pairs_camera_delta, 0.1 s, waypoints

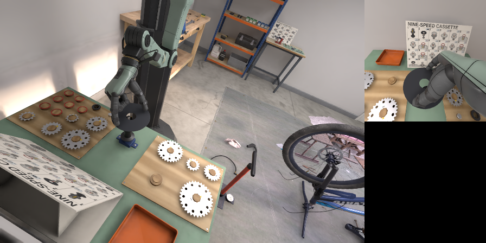R -186 -28 609, 16 85 50, -67 46 -58, 71, tips 19 -5 149, 19 116 150, 8 54 75, -14 51 68. Base. Camera 637, 26 -68 -68

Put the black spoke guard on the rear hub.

position x=-19 y=+3 z=+25 rotation rx=+0.8 ry=-2.7 rz=-3.6 grip=-15 thumb thumb_x=+0 thumb_y=+11 thumb_z=+1 index index_x=+0 index_y=-10 index_z=+1 middle middle_x=+0 middle_y=+0 middle_z=+0 ring ring_x=+0 ring_y=+0 ring_z=+1 | base forward=+0 left=+0 turn_left=+0.1
